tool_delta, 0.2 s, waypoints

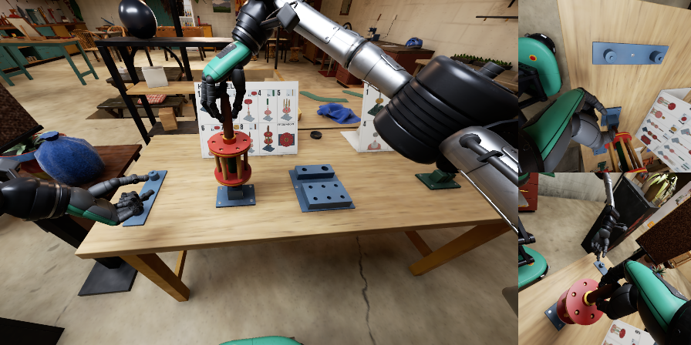R -71 173 385, 0 100 0, -90 0 -43, 17, tips 15 32 124, 24 64 125, 6 64 125, -10 40 64, -21 39 58. L -273 315 286, 66 14 74, 10 -99 10, 18, tips 15 -24 125, 15 -70 126, 6 -43 74, -10 -40 66, -22 -39 59. Base. Head -5 32. Camera 1248, 1 68 74, 100 -2 0

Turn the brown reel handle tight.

R500500499500500533485t502518494i499492498m500491496r500500497l501500497 L500500500500500500499t500499500i500500500m499500500r500500499l500500500 B500500500 E501499
